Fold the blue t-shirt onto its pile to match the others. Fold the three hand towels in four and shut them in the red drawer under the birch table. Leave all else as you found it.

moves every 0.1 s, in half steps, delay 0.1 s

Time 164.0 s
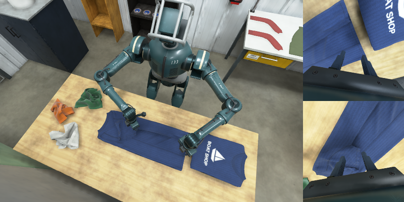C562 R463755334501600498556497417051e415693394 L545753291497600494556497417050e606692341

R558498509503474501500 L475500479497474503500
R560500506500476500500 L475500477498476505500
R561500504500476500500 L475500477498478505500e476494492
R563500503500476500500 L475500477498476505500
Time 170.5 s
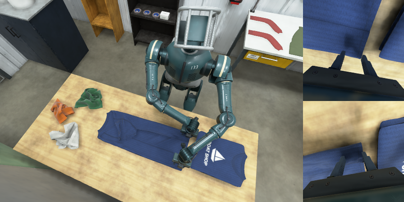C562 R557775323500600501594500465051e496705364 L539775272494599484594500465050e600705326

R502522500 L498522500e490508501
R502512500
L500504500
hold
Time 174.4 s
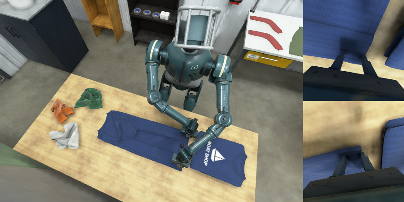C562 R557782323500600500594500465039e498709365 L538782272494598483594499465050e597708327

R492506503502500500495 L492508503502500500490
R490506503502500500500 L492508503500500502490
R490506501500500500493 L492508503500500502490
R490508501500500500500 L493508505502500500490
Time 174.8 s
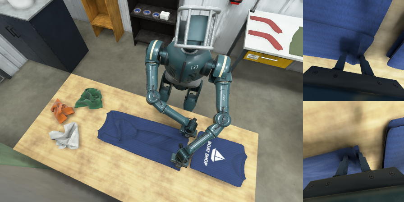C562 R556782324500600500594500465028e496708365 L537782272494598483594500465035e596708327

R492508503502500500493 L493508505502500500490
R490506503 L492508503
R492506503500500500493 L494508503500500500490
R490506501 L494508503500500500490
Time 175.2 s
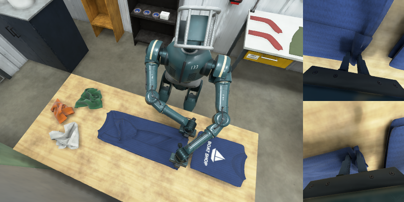C562 R554782324500600500594500465016e494708365 L535782273494598484594500465018e595708327

R488506502500500500493 L493508505500500500493
R486508504502500500493 L491508505502500500493
R490506503 L491508505
R492506503
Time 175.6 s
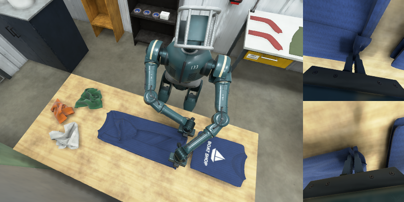C562 R553782325501600500594499466008e492708365 L534782274495598484594499465008e594708327

hold
hold
hold
L498510500
R496508501
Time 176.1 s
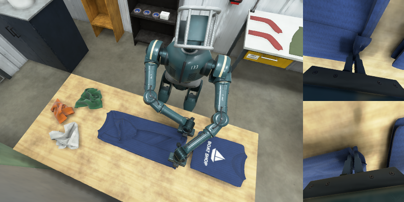C562 R552782325501600500594499466008e491708365 L533782274495599484594499465008e593708327

L498508502
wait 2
R496500501 L498500502
R494490501 L499492504
R494476503 L499478504
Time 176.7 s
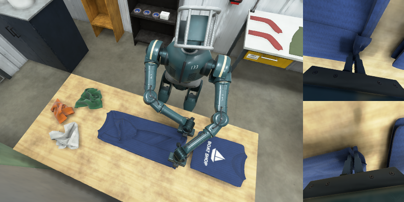C562 R552781325501600500594499466007e491708365 L533782274495599484594499465008e593708327

R497464505500502502500 L499464504
R499456506 L501452506
R501452508 L503450510500498502500
R504452512 L504450512502500502500
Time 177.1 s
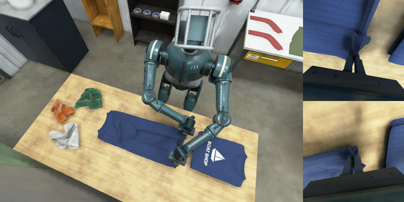C562 R551775326500600500594500465007e489704364 L533775275494599484594500465007e596705326

R506450511 L506450513504500499500
R506452515 L508452517506500497500
R509452519 L511452519506500497500
R511454521 L511454521506500497500e518472496
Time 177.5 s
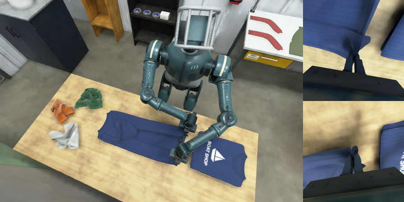C562 R552764328499600500594500465007e487699364 L534765278495599486594500466007e600700325

R513454522 L511452523506500497500e520472497
R515454524502500500500 L514454526506500497500e520476497
R516456528 L516456526506500497500e526478500
R518462526 L517460524506500499500e524478499
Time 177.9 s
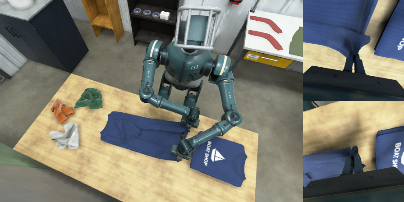C562 R555754333499600500594501465007e487694363 L537755283496599490594500466007e605695324

R517468524 L515466522
R515474520 L513474518504500497500
R510482513 L508482511
R503492508 L505492505
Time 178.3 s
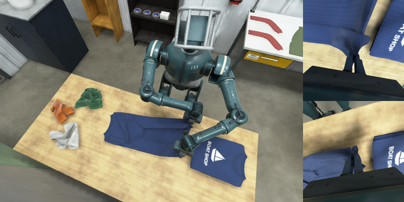C562 R558747338499600500594501465007e488690363 L540747287497600493594500465007e609691324

L502498502
R500500500
hold
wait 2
B500502500
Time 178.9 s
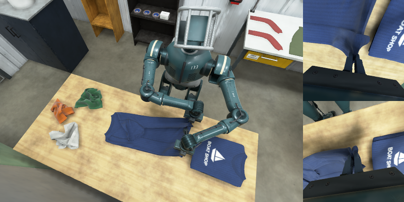C562 R559746339499600500594501465007e488690363 L540746288498600493594500466007e610691324

B500505500
L500500500 B500509500
B500514500
B500518500
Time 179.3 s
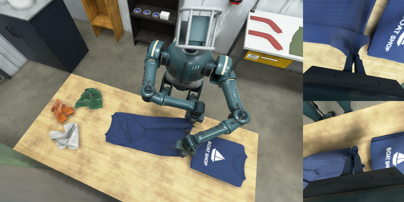C562 R561746338499600500594501465007e490690362 L543746287498600493594500465007e611691323

B500522500
B500525500
B501529500
B501531500
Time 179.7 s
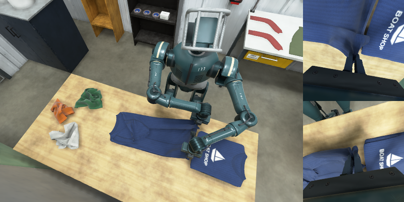C562 R570746335499600500594501465007e498690359 L552746284498600493594500465007e620691320

B500533499
B500535499
B500537500
B501539500
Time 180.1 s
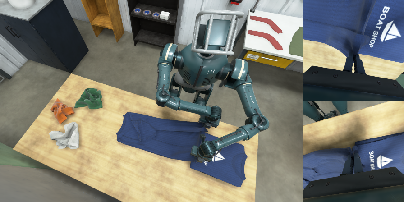C562 R583746330499600500594501465007e511690354 L565746279498600493594500465007e632691315

B501539500
B501539500
B500540500
B500539499
